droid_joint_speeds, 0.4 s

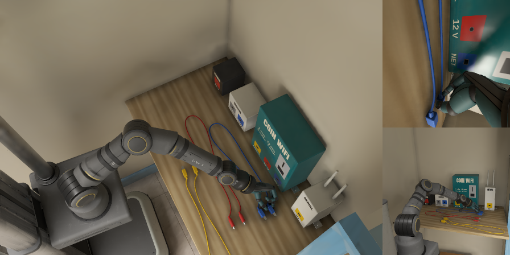R joints -14 57 -44 82 12 2 -29, 630 -252 854, 3 -73 -68, 100 5 0, 5, tips 13 26 104, 13 50 106, 5 36 62. Torso joints 490. Base. Camera 291 -516 2254, 13 41 -90, 93 -37 -4

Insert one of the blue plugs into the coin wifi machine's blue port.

[0.00, 0.00, 0.00, 0.00, 0.00, 0.00, 0.00, 1.00, 0.002, 0.019, -0.006, 0.003, -0.023, -0.010, 0.000, -0.001, -0.003, 0.000, 0.000, 0.000, 0.000]
